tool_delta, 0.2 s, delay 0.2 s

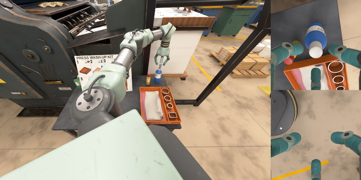R 418 399 -243, 1 100 -1, 58 -1 -82, 55, tips 0 -35 146, 31 18 146, -31 18 146. L 204 419 654, 0 100 0, 97 0 26, 48, tips 0 32 147, 27 -16 147, -28 -16 147. Base. Head 60 48. Camera 601, 0 75 67, 100 0 0

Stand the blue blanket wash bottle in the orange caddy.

R500500500500500500499t500500500i501501500m500500500 L498498529500500500486t500492500i493504500m507504500 B500500500
